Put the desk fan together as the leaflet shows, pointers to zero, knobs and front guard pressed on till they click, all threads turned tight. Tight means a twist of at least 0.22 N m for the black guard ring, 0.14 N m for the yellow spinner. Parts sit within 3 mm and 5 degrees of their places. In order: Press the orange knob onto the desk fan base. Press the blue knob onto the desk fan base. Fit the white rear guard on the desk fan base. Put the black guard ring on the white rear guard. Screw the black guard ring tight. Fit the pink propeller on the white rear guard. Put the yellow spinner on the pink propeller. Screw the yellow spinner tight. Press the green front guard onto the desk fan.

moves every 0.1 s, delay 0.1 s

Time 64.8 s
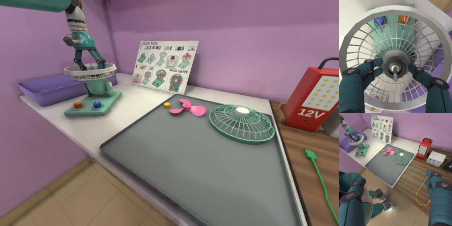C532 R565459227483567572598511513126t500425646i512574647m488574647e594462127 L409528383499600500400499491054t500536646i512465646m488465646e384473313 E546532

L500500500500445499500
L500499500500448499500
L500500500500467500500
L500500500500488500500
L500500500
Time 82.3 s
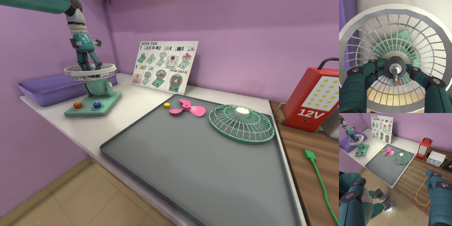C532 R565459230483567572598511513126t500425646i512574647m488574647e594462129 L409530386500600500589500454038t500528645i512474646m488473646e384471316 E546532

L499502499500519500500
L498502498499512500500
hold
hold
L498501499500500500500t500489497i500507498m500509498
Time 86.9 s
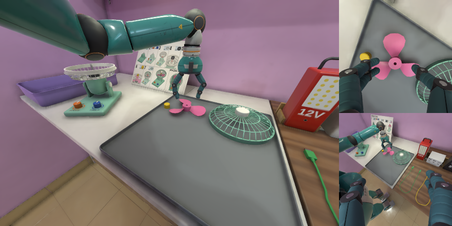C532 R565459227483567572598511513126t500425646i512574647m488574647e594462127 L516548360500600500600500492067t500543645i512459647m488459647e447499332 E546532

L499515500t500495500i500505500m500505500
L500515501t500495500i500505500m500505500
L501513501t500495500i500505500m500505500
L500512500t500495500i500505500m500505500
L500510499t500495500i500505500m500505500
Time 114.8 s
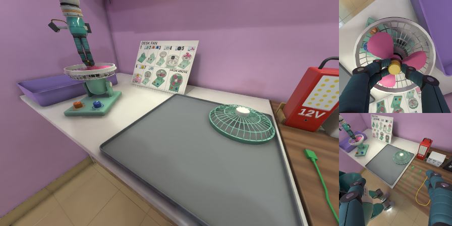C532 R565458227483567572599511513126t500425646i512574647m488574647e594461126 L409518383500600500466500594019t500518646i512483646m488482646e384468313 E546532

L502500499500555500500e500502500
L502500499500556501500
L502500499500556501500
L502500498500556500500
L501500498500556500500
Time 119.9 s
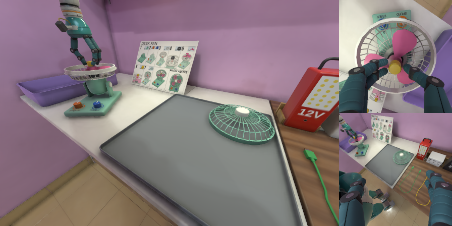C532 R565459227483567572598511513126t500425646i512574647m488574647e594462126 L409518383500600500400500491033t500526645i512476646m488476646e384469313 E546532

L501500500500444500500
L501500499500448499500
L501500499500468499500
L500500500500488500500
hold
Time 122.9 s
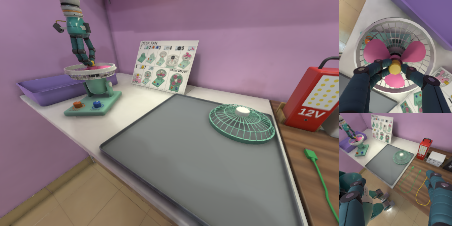C532 R565458227483567572599511513126t500425646i512574647m488574647e594461126 L409518383500600500507500600019t500519645i512484646m488482646e384468314 E546532

L502500500500556500500
L502500499501556500500
L502500499501556500500
L502500499500556500500
L501500498500555500500
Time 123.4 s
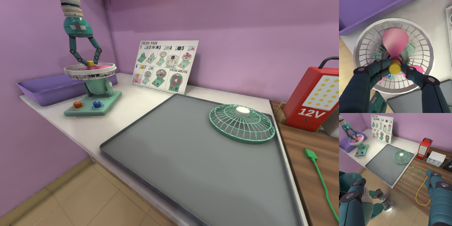C532 R565458227483567572598511513126t500425646i512574647m488574647e594461126 L409518384500600500590500545019t500519645i512484646m488482646e384467314 E546532

L501500498500556500500
L501500498500556501500e499503500
L501500498500556501500
L500500498500556500500
L500500498500555500500
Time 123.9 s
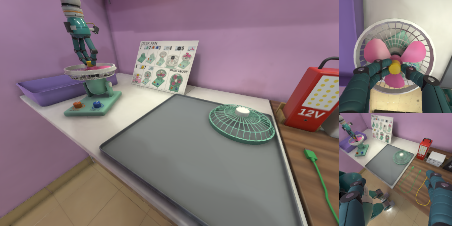C532 R565458227483567572598511513126t500425646i512574647m488574647e594461126 L410518383500600500577500437019t500519645i512484646m488482646e384467313 E546532

L500500498500555500500
L499500498500556500500
L499500499500556501500
L499500499500552501500
L499500499500533500500
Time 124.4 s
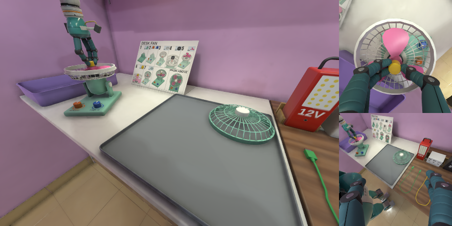C532 R565458227483567572598511513126t500425646i512574647m488574647e594461126 L410518383500600500496500400019t500518645i512484646m488482646e384467313 E546532

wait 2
L500500500
Lm500508498
Lt500494498i500505499m500506498
L500500500500499500500t500498500i500502500m500502500
L500500500500498500500t500501500i500499500m500499500
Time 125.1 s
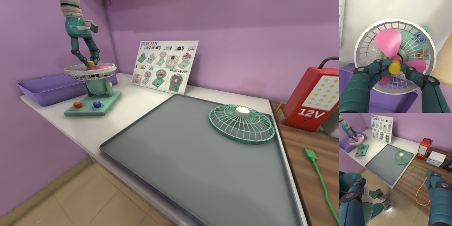C532 R565458227483567572598511513126t500425646i512574647m488574647e594462126 L410518383500600500477500403019t500519645i512484646m488482646e384467313 E546532

Lt500502500i500498500m500498500
L500500500500496500500t500503500i500496500m500497500
L500500500500477500500t500504500i500495500m500496500
L500500500499456500500m500496500e501502502
L501500500499446500500t500503500i500496500m500498500
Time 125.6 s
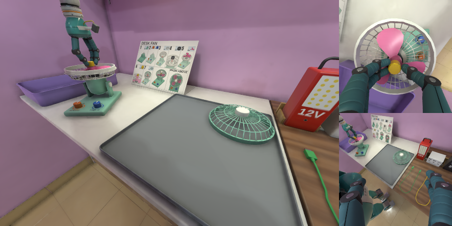C532 R565458227483567572598511513126t500425646i512574647m488574647e594461126 L410518383500600500502500400027t500523646i512479646m488478646e384467313 E546532

L501500501500445500500m500499500
L500500501500445500500i500498500
L500500500500445500500t500501500
L500500501500444500500i500499500m500499500
L500500501500444500500e500504500
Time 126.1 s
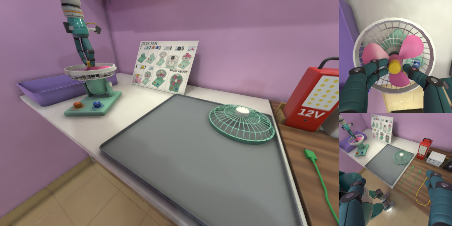C532 R565459227483567572598511513126t500425646i512574647m488574647e594462126 L410518383500600500581500442032t500525646i512476646m488476646e384467314 E546532

L500500501500444499500
L500500501500444499500
L499500501500445500500
L499500500500445500500
L500500500500445500500
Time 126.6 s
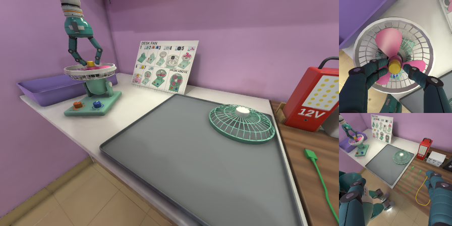C532 R565458227483567572598511513126t500425646i512574647m488574647e594461126 L410518383500600500587500550033t500525646i512476646m488475646e384467314 E546532

L500500500500445500500
L499500500500444500500e500503500
L499500500500444500500
L500500500500445499500
L499499500500445499500
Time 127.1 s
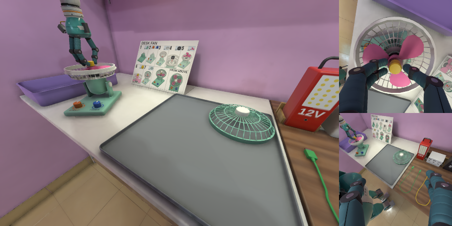C532 R565458227483567572598511513126t500425646i512574647m488574647e594461126 L409518383500600500511500599033t500525646i512476646m488475646e384468314 E546532

L499500499499445500500
L500500499499444500500
L500500499500444500500e500504500
L500500499500445500500
L500500500500444499500
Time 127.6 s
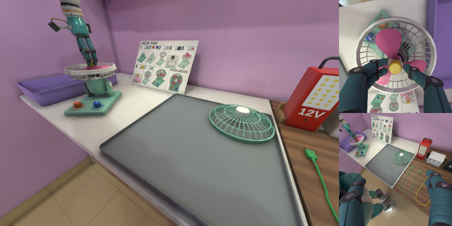C532 R565458227483567572598511513126t500425646i512574647m488574647e594461126 L409518383499600500420500561033t500525646i512476646m488475646e384468314 E546532

L500500499500444499500
L500500499500445500500
L500500499499445500500
L501500500500444500500e502504502
L501501500500448500500
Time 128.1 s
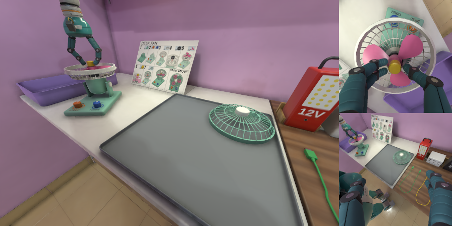C532 R565458227483567572598511513126t500425646i512574647m488574647e594461126 L409517383500600500407500462033t500525646i512476646m488475646e384469313 E546532

L501500500500468499500
L500500499500488500500
hold
L500500500
Lt500496500i500504500m500504500
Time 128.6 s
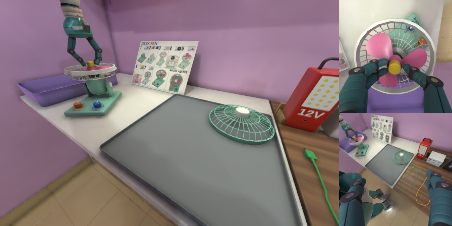C532 R565459227483567572598511513126t500425646i512574647m488574647e594462126 L409518383499600500437500422033t500525646i512476646m488475646e384470313 E546532

L500500500500501500500t500495500i500505500m500505500
L500500500500502500500t500495500
Lt500495500i500505500m500505500
Lt500495500i500505500m500505500
Lt500498500i500505500m500500501
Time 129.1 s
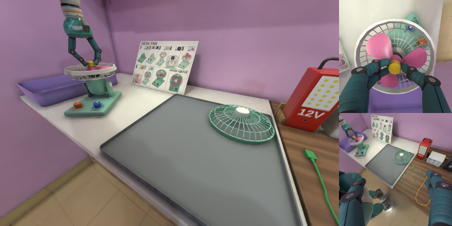C532 R565459227483567572598511513126t500425646i512574647m488574647e594462126 L409518383499600500436500424023t500520646i512481646m488480647e384470313 E546532

Lt500500499i500505500m500499500
Lt500497499i500501500m500503499
Lt500493498i500503499m500506498
Lt500492498
L500500500500504500500i500504498m500506498
L500500500500523500500t500492497
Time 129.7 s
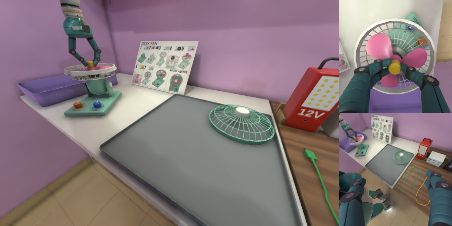C532 R565459227483567572598511513126t500425646i512574647m488574647e594462126 L409518383499600500434500425019t500518646i512484647m488481647e384470313 E546532

L500500501500544500500i500505498m500506498
L499500501500554500500
L500499501500555500500
L500499501500556500500t500491497m500507498
L500500501500555500500i500505498
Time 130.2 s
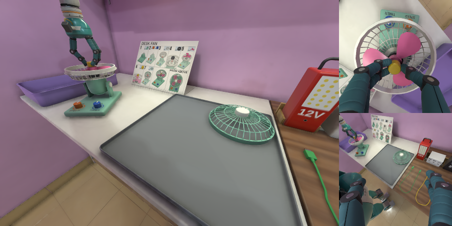C532 R565459227483567572598511513126t500425646i512574647m488574647e594462126 L409518383500600500400500509018t500518645i512484646m488482646e384469313 E546532

L501500501500555500500t500490496i500506498m500508498
L501499501501556501500e500501500
L501499501501556501500m500507498
L501500500500555500500
L501499500500555500500
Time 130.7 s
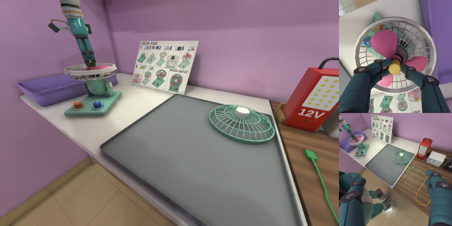C532 R565459227483567572598511513126t500425646i512574647m488574647e594462126 L409518383500600500448500585018t500518645i512484646m488482646e384469313 E546532

L502499500500556500500
L502500500500556501500
L502499500501556500500
L502499499500555500500
L502500499500556500500
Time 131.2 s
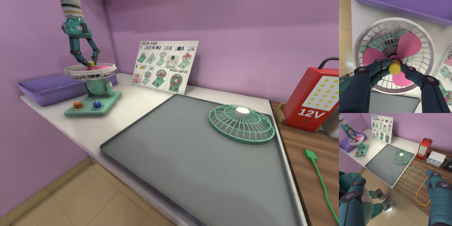C532 R565459227483567572598511513126t500425646i512574647m488574647e594462126 L409518384500600500555500583018t500518645i512484646m488482646e384467314 E546532

L502499499500556500500e500503500
L501499498501555500500
L501499498501556500500
L501499498500555500500
L501499498500556501500
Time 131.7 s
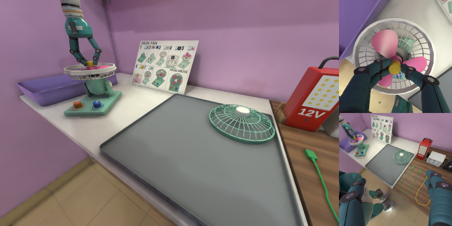C532 R565458227483567572598511513126t500425646i512574647m488574647e594461126 L410518383500600500600500494018t500518645i512484646m488482646e384467313 E546532

L500500498500556501500
L500499498500556500500
L500499498500556500500
L499500499500555500500
L499500499500555500500
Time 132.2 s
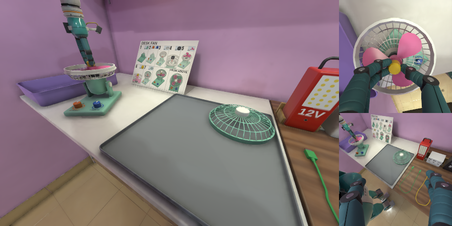C532 R565458227483567572598511513126t500425646i512574647m488574647e594461126 L410518383500600500546500411018t500518645i512484646m488482646e384467313 E546532

L499499499500555501500
L499499499500552501500
L500499500500533500500
L500499500500512500500
hold
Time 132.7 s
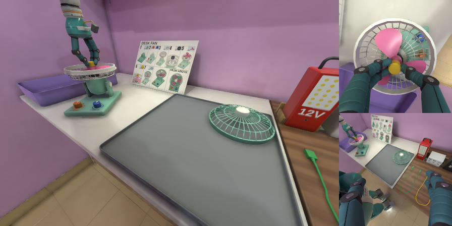C532 R565458227483567572598511513126t500425646i512574647m488574647e594461126 L409518383500600500477500403018t500518645i512484646m488482646e384466313 E546532

hold
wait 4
L500498500500499500500t500495499i500503499m500504499
L500499500500498500500t500499500i500501500m500501500
L500499500t500501500i500498500m500498500
L500499500499496500500t500502500i500497500m500497500
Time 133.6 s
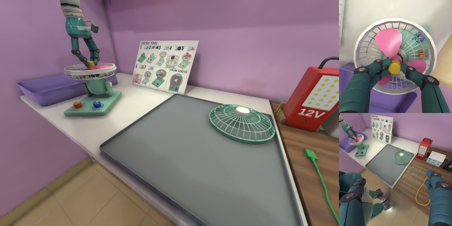C532 R565458227483567572598511513126t500425646i512574647m488574647e594461126 L410518383499600500479500402020t500519646i512484647m488481647e384466313 E546532

L500499500499478499500t500504500i500496500m500496500e501504501
L500499500500459499500t500505500i500493500m500495500
L500501500500450500500t500505499m500497500
L501500500500448500500
L501500500500448500500t500501500
